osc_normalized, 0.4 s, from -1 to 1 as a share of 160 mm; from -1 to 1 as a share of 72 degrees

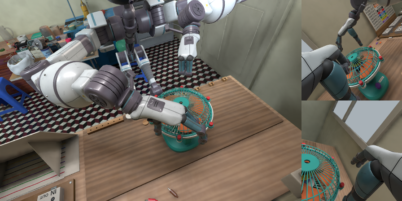R 934 -69 1040, 19 22 -96, 62 73 29, 119, tips 22 -14 152, 34 124 155, 9 126 155. L 715 73 1041, 26 -14 -96, -85 45 -29, 44, tips 22 14 152, 30 -52 79, 7 -50 80. Base. Camera 1143 -180 1454, -67 14 -73, 35 93 -13

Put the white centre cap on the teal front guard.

[-0.053, -0.032, 0.010, 0.000, 0.000, 0.000, -0.82, 0.000, 0.064, 0.009, -0.001, -0.032, 0.000, 0.000, -0.037, -0.001, 0.006, 0.024, 0.001, 0.000, 0.000, 0.000, 0.26, 0.000, 0.000, 0.000, 0.000, 0.000, 0.000, 0.000, 0.000, 0.000, 0.000, 0.000, 0.000]
